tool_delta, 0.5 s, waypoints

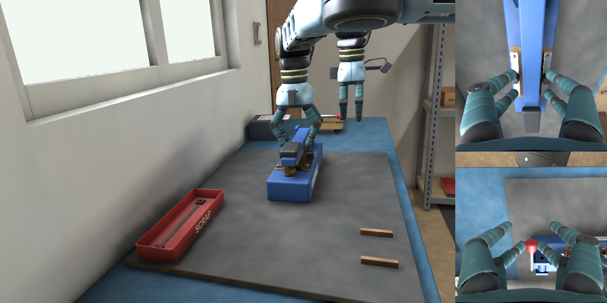R 308 194 850, 1 100 1, -36 1 -93, 57, tips 19 -37 131, 19 37 131, -19 16 131, -19 -16 131. L 143 220 745, 0 100 0, 94 0 -35, 43, tips 19 30 131, 19 -30 131, -19 -30 131, -19 30 131. Base. Camera 336, -3 30 95, 99 10 0

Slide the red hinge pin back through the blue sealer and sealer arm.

R504528540499499500501t500500500i500499500m500483493r500517493 L407499454500500501501t500500500i500499500m500500500r500500500 B500500501
